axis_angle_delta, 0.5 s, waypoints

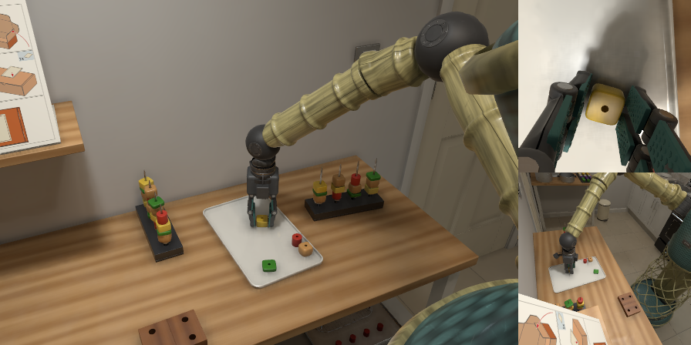R 856 -238 32, 0 0 -100, -51 -86 0, 37. Base. Camera 30 260 814, 72 -42 -55, -50 -86 1

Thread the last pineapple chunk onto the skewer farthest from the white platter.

position: 0.0 0.0 0.9; rotation: 0.05 0.07 -1.00 0.4; gripper: 2.8
base: 0.0 0.0 0.0
